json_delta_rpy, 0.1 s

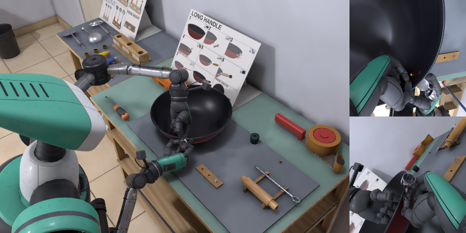R 499 125 85, 53 85 -3, 85 -53 -3, 0, tips 17 35 106, 19 54 107, 6 44 68, -10 41 60, -21 41 55. L 492 129 87, -51 -77 -37, -33 -22 92, 0, tips 18 -36 106, 19 -55 108, 7 -45 63, -10 -43 56, -22 -42 51. Base. Camera 298 -659 952, 17 71 -68, 95 -30 -8

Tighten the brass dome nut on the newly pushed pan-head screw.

{"left": {"position": {"x": -0.7, "y": -0.8, "z": 0.0}, "rotation": {"roll": 5.8, "pitch": 7.6, "yaw": 4.6}, "grip": 0.01, "thumb": {"thumb_x": -0.1, "thumb_y": 1.2, "thumb_z": 0.2}, "index": {"index_x": -0.1, "index_y": -1.1, "index_z": 0.3}}}
